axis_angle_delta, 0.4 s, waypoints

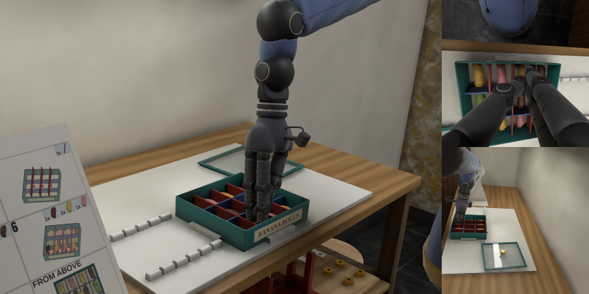R 553 -61 62, -17 17 -97, 3 98 17, 0, tips 0 24 173, 15 28 192, -15 25 191. Base. Camera -30 718 533, 63 -69 -34, -72 -69 5

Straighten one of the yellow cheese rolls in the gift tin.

position: 0.0 0.0 0.8; rotation: 0.06 -1.00 -0.04 0.5; thumb: 0.0 2.1 -1.4; index: 0.0 -1.1 -0.1; middle: 0.0 -2.6 -0.6
